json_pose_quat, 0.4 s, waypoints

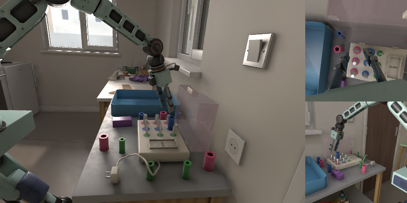R 645 267 143, 31 15 -94, 40 -92 -2, 54. Base. Camera 504 -469 415, 9 94 -32, 100 -8 5
{"arm": {"position": [0.645, 0.267, 0.143], "rotation": [0.045, -0.965, -0.198, -0.168], "gripper": 0.054}, "base": [0.000, 0.000, 0.000]}

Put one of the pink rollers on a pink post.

{"arm": {"position": [0.637, 0.353, 0.123], "rotation": [0.060, -0.950, -0.241, -0.190]}}
